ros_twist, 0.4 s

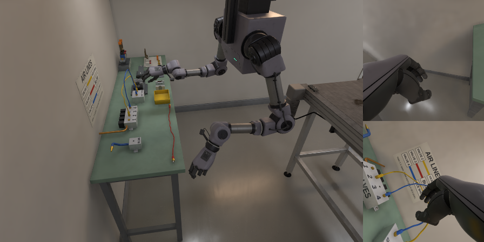R 517 -396 220, 65 -34 -68, 76 37 53, 31, tips 15 24 124, 23 70 125, 5 70 125, -11 40 66, -27 38 59. L 364 368 103, 16 -11 -98, -76 -65 -4, 30, tips 15 -24 124, 22 -70 126, 5 -70 125, -11 -40 66, -27 -38 59. Base. Camera 541 1010 904, -14 -78 -60, -98 21 -4

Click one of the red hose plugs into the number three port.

right_twist: {linear: {x: 0.000, y: 0.000, z: 0.000}, angular: {x: 0.00, y: 0.00, z: 0.00}}
right_gripper: {position: 0.031}
right_thumb: {thumb_x: 0.000, thumb_y: 0.000, thumb_z: 0.000}
right_index: {index_x: 0.000, index_y: 0.000, index_z: 0.000}
right_middle: {middle_x: 0.000, middle_y: 0.000, middle_z: 0.000}
right_ring: {ring_x: 0.000, ring_y: 0.000, ring_z: 0.000}
right_little: {little_x: 0.000, little_y: 0.000, little_z: 0.000}
left_twist: {linear: {x: 0.000, y: 0.000, z: 0.000}, angular: {x: 0.00, y: 0.00, z: 0.00}}
left_gripper: {position: 0.030}
left_thumb: {thumb_x: 0.000, thumb_y: 0.000, thumb_z: 0.000}
left_index: {index_x: 0.000, index_y: 0.000, index_z: 0.000}
left_middle: {middle_x: 0.000, middle_y: 0.000, middle_z: 0.000}
left_ring: {ring_x: 0.000, ring_y: 0.000, ring_z: 0.000}
left_little: {little_x: 0.000, little_y: 0.000, little_z: 0.000}
cmd_vel: {linear: {x: -0.012, y: -0.138}, angular: {z: -0.483}}
